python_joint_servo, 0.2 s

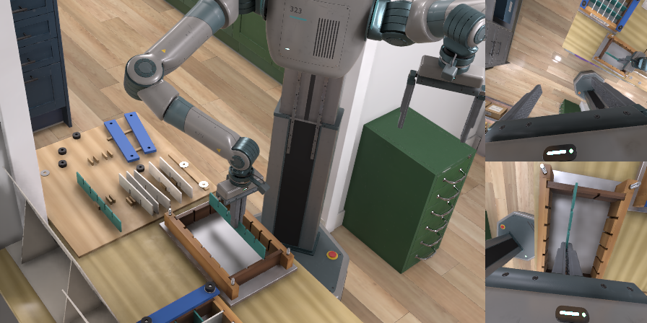R joints 76 24 -107 102 72 -72 29, 535 -79 956, 0 -1 -100, 80 -60 0, 3. L joints 138 48 -120 92 -60 97 -143, 576 360 1453, 0 0 -100, 0 -100 0, 128. Torso joints 924. Base. Camera 1837 225 2320, -74 -17 -65, -28 96 7
right.servo_j([1.326, 0.426, -1.860, 1.782, 1.252, -1.252, 0.511])
right.gripper.move(0.003)
left.servo_j([2.407, 0.835, -2.099, 1.603, -1.041, 1.691, -2.488])
left.gripper.move(0.128)
torso.move(0.924)
base.move(0.000, 0.000, 0.000)

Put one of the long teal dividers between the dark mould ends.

right.servo_j([1.320, 0.426, -1.859, 1.774, 1.253, -1.245, 0.502])
right.gripper.move(0.000)
